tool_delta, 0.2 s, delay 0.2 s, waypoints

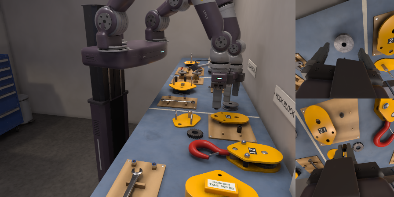R 249 292 742, 1 100 -1, -28 0 -96, 15. L 386 340 957, 1 100 -1, -65 0 -76, 94. Base. Camera 1301, -1 34 94, 100 2 0

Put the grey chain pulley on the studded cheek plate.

R414487500500499500498 L501500499500500500500 B500500500
